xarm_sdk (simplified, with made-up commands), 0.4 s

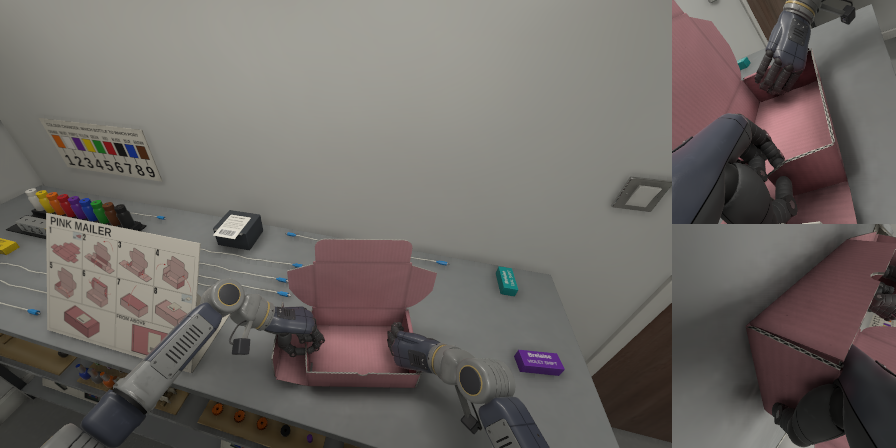R 528 -110 879, 83 -8 -55, -7 96 -26, 5, tips 13 41 122, 20 61 123, 5 59 124, -13 62 122, -28 64 109. L 462 120 886, -11 -26 -96, -38 90 -20, 0, tips 16 -37 106, 19 -51 108, 7 -45 63, -10 -43 55, -21 -42 49. Base. Head 7 38. Camera 110 13 1534, 79 10 -61, 13 -99 0
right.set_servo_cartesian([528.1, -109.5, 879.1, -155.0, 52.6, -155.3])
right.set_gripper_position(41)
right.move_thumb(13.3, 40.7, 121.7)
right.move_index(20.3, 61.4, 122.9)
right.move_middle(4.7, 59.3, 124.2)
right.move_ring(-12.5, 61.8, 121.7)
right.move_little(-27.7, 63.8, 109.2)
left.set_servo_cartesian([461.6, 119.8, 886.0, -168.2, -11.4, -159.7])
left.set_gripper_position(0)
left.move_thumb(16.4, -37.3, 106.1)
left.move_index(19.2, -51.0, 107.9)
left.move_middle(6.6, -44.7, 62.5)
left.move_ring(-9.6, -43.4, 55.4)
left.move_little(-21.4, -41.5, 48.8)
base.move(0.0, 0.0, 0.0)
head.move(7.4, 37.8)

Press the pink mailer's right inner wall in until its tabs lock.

right.set_servo_cartesian([530.5, -104.9, 856.6, -149.7, 55.2, -148.4])
right.set_gripper_position(0)
right.move_thumb(19.7, 68.1, 107.5)
right.move_index(20.4, 52.2, 119.8)
right.move_middle(4.9, 52.3, 121.0)
right.move_ring(-12.5, 61.7, 121.7)
right.move_little(-27.6, 64.4, 109.2)
left.set_servo_cartesian([460.4, 118.5, 876.6, -168.9, -13.5, -159.9])
left.set_gripper_position(3)
left.move_thumb(20.5, -57.2, 92.3)
left.move_index(24.2, -32.9, 93.0)
left.move_middle(6.6, -44.7, 62.4)
left.move_ring(-9.9, -43.5, 55.3)
left.move_little(-21.9, -41.9, 50.4)
base.move(-0.1, -0.1, 0.0)
